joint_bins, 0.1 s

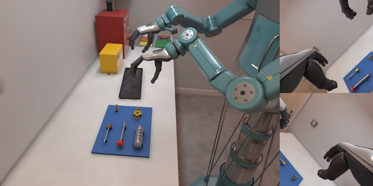R joints 32 36 -33 108 19 -62 34, 554 -213 377, 34 5 -94, 93 13 34, 39, tips 15 20 124, 21 74 125, 4 74 125. L joints 40 4 -58 94 -14 -86 54, 519 3 341, 31 11 -94, -95 3 -31, 63, tips 15 -8 125, 21 -86 126, 4 -86 125. Torso joints 562. Base. Camera 501 717 728, 4 -84 -54, -100 -5 1

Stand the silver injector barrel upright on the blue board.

128 128 129 128 128 128 127 105 128 128 128 128 128 128 128 128 128 127 127 130 128 127 128 126 168 128 128 128 128 128 128 128 128 128 120 128 128 128
